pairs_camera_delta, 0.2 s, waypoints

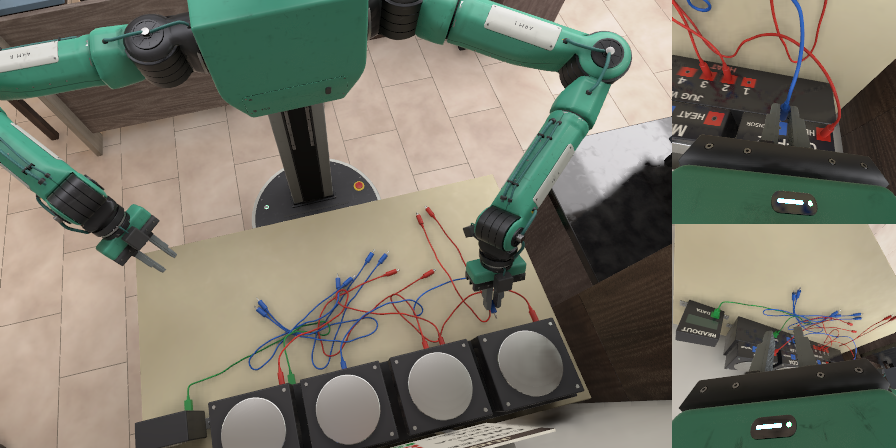R -361 75 901, 47 57 67, 51 -80 32, 26. L 347 174 953, 15 80 59, 97 -22 5, 12. Base. Camera 1098, -4 -40 -91

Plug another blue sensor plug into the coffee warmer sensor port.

R: position x=+0 y=+1 z=+0 | L: position x=+4 y=+18 z=-8 rotation rx=-0.4 ry=+0.1 rz=+0.0 grip=-12
